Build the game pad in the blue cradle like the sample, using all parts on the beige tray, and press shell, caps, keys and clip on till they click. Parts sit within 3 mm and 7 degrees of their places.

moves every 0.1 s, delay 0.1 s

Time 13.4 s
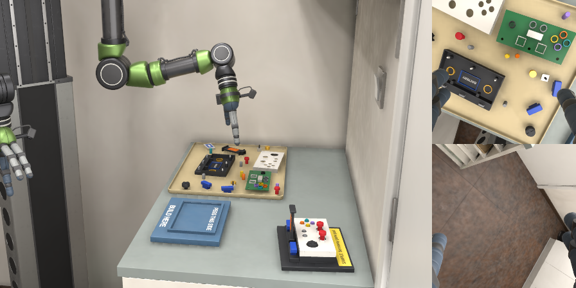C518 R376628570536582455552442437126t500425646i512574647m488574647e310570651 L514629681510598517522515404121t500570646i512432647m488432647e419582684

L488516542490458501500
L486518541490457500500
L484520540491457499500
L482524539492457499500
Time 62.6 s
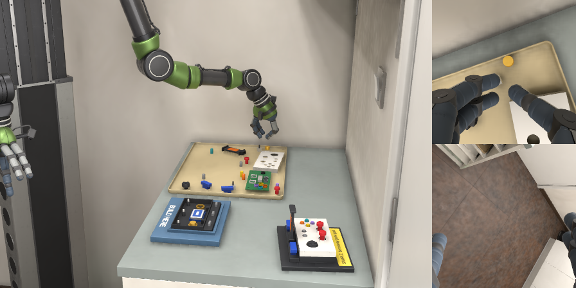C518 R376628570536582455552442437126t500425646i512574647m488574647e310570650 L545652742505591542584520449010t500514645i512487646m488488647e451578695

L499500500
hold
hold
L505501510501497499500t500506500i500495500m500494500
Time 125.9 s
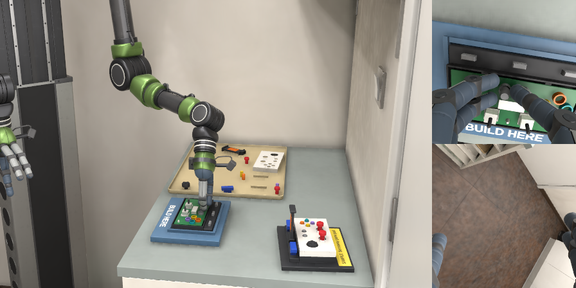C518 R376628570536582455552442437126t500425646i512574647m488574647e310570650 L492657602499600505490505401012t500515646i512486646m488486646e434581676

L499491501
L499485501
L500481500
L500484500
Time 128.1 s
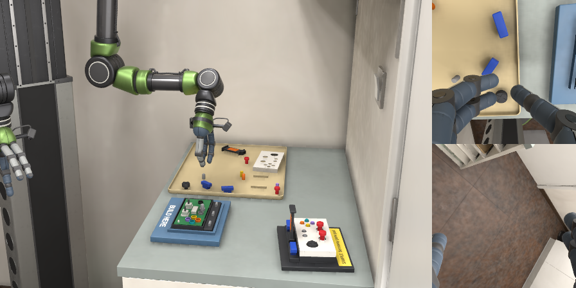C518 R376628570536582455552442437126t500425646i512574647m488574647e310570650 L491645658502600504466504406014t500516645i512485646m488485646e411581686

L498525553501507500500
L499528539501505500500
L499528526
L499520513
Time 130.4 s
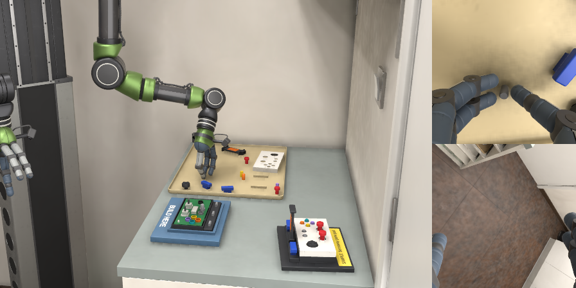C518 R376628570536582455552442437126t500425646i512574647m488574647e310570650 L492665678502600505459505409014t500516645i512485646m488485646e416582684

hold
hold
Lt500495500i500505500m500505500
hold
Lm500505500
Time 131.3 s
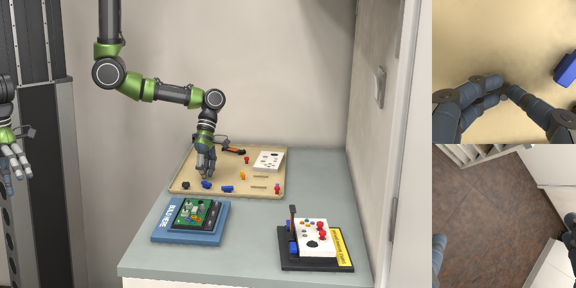C518 R376628570536582455552442437126t500425646i512574647m488574647e310570650 L492665678502600505459505409005t500512646i512490646m488489647e416582684

Lt500495500
Lm500507498
Lt500495498m500508496
hold
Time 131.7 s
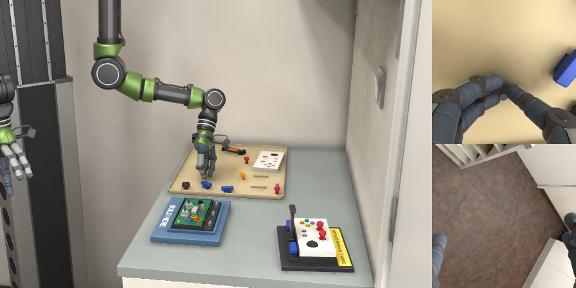C518 R376628570536582455552442437126t500425646i512574647m488574647e310570650 L492665678502600505459505409003t500510647i512490646m488490648e416582684

hold
L499488501
L499476499500501500500
L500465492500503500500
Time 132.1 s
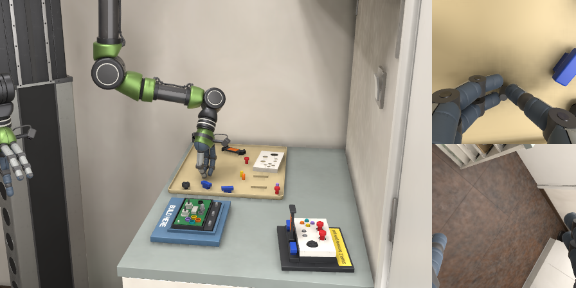C518 R376628570536582455552442437126t500425646i512574647m488574647e310570650 L492662678502600505459505409003t500510646i512490646m488490647e415581684

L500461481500505501500
L500463464500510503500
L500467447500515505500
L500474433500520506500
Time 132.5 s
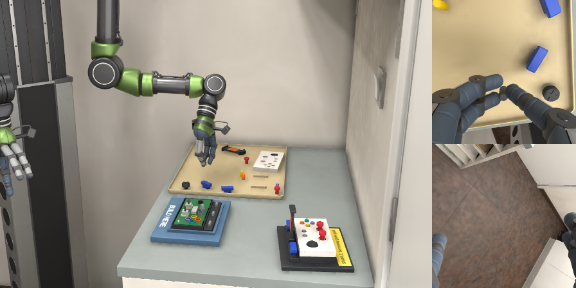C518 R376628570536582455552442437126t500425646i512574647m488574647e310570650 L491649667500600505449504414003t500510646i512490646m488490647e415582685

L500480425500523507500
L500487421500524508500
L501492419501524508500
L500496418502525508500
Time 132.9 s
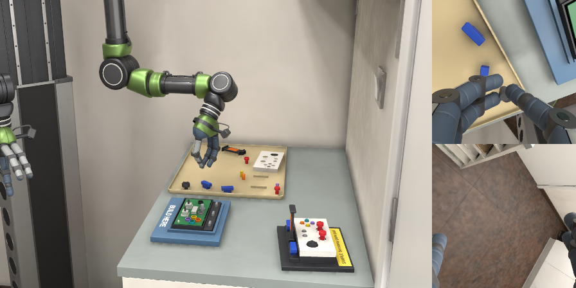C518 R376628570536582455552442437126t500425646i512574647m488574647e310570650 L491644641493599508428500431003t500510646i512490646m488490647e429582683

L500500418502525507500
L500505419502525507500
L500510421503524507500
L500515427503522506500
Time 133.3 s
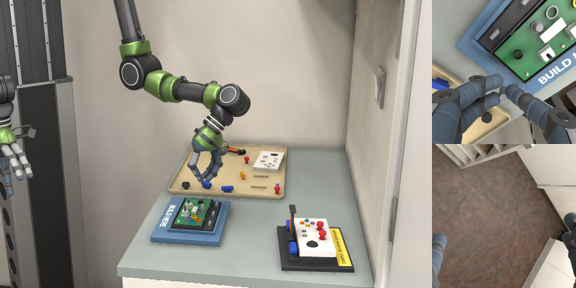C518 R376628570536582455552442437126t500425646i512574647m488574647e310570650 L491645613488598514411496455003t500510646i512490646m488490647e447578667

L499520436502518504500
L498523453501513503500
L498523471500508502500
L498516487500504501500
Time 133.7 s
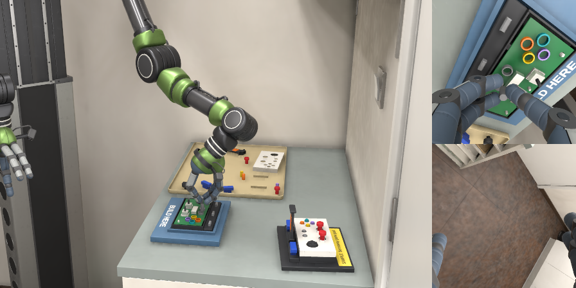C518 R376629570536582455552442437126t500425646i512574647m488574647e310570651 L491653595487597520404493472003t500510646i512490646m488490647e460567647

hold
hold
hold
hold
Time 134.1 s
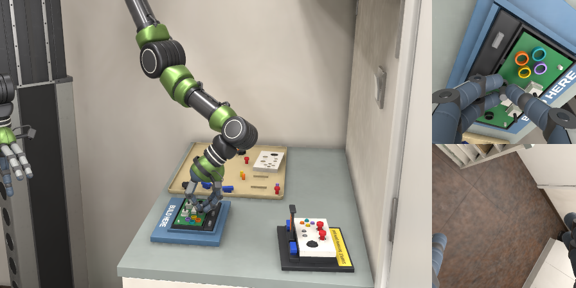C518 R376628570536582455552442437126t500425646i512574647m488574647e310570651 L490655594487597520404492473003t500510646i512490646m488490647e462565645

hold
L500500501
L501501501
hold
L500502501
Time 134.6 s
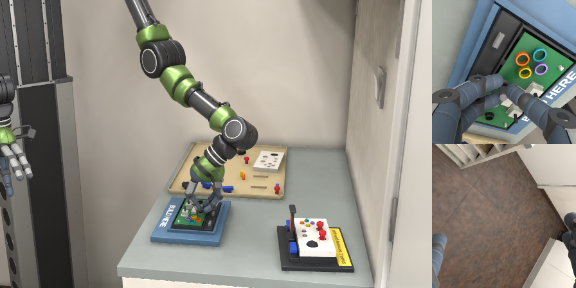C518 R376628570536582455552442437126t500425646i512574647m488574647e310570651 L491655594487597520404492473003t500510646i512490646m488490647e462565645

hold
L499502501
L500501500
L500501500499500499500
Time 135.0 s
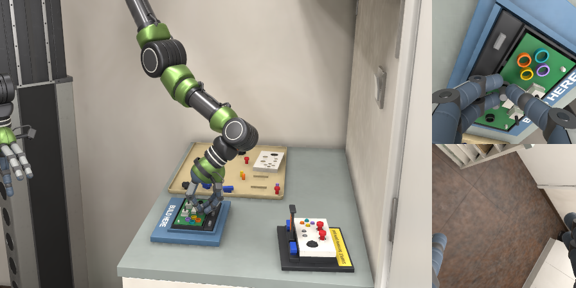C518 R376628570536582455552442437126t500425646i512574647m488574647e310570651 L491656594487597520404492473003t500510646i512490646m488490647e463564644

L499501501495500495500
L498501503491500490500
L496500504488500487500
L495499505488500487500
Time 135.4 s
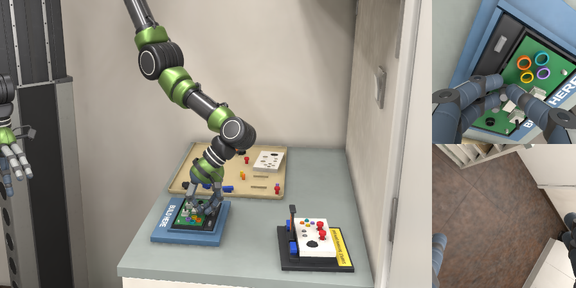C518 R376629570536582455552442437126t500425646i512574647m488574647e310570651 L491657594493599513404497474003t500511646i512490646m488490647e455571652

L496499504490500490500
L497500503493500493500
hold
hold
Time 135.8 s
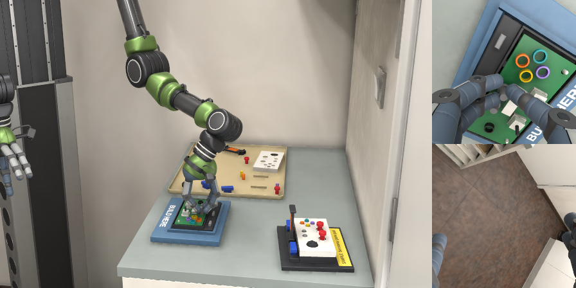C518 R376628570536582455552442437126t500425646i512574647m488574647e310570650 L490657595505600502404505473003t500511646i512490646m488490647e448576659

hold
hold
hold
hold
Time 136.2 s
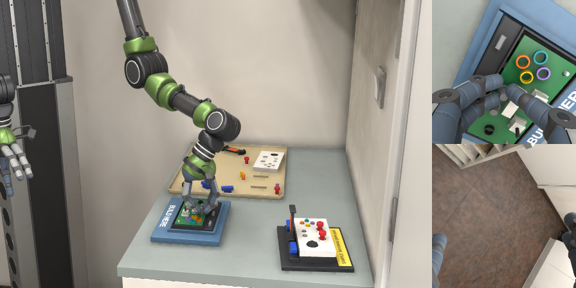C518 R376629570536582455552442437126t500425646i512574647m488574647e310570651 L490657595505600502404506473003t500511646i512490646m488490647e448576660

hold
L499499501
hold
hold
Lt500500499m500501500
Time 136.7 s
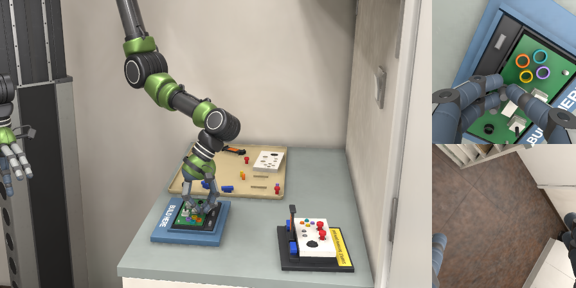C518 R376628570536582455552442437126t500425646i512574647m488574647e310570650 L490657595505600502404506473003t500511646i512490646m488490647e448576660

Lt500500499m500501500
Lt500501500i500499500m500499500
Lt500502500i500497500m500498499
Lt500503500i500496500m500497499
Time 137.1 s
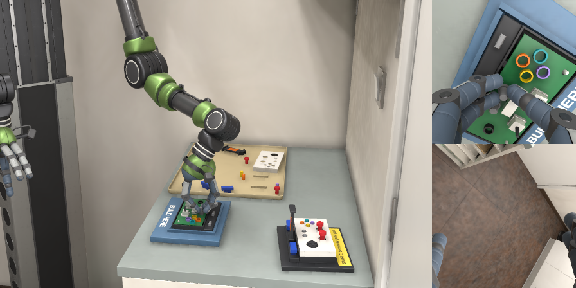C518 R376628570536582455552442437126t500425646i512574647m488574647e310570651 L490657595505600502404506473006t500512646i512490646m488489647e448576660

Lt500504500i500496500m500496500
Lt500504500m500498500
Lt500502500
hold
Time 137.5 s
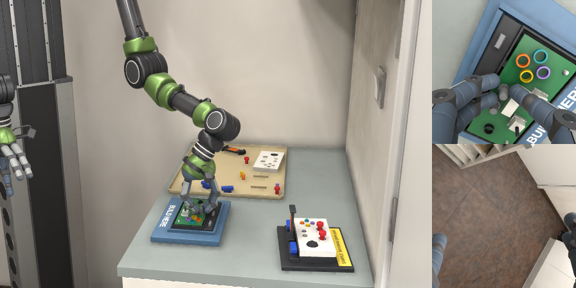C518 R376628570536582455552442437126t500425646i512574647m488574647e310570651 L490657595505600502404506473014t500516646i512486646m488486647e448576660

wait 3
L499498501
L499495501t500499499
L499491501
L499485501
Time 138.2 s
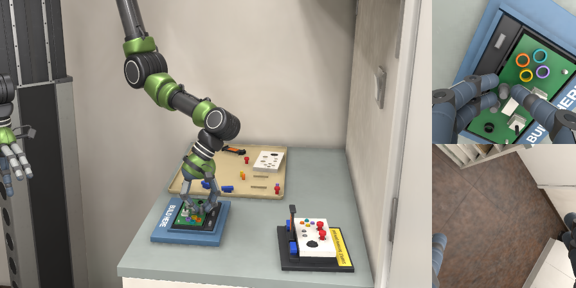C518 R376628570536582455552442437126t500425646i512574647m488574647e310570651 L490655595505600502404506473013t500516645i512486646m488486646e448576660

L498481501
L499484500
hold
hold
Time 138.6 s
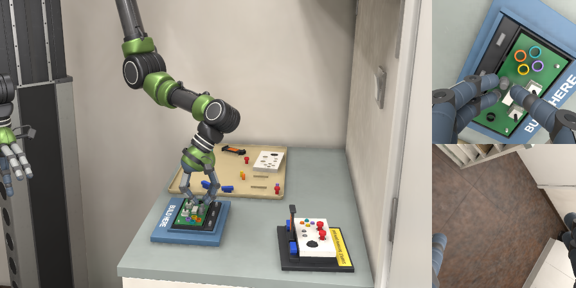C518 R376628570536582455552442437126t500425646i512574647m488574647e310570651 L490650595505600502404506473013t500515645i512486646m488486646e447577661

hold
L499499501
L499499501
L497496507t500508500i500492500m500492500
L495489518500499500500
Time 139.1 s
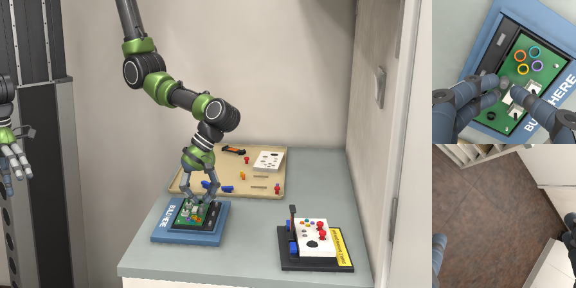C518 R376628570536582455552442437126t500425646i512574647m488574647e310570651 L489650595505600502404506473015t500516645i512485646m488485646e446577662

L492486534500497500500
L489487548499495500500
L486491559500494501500
L484495565500493501500
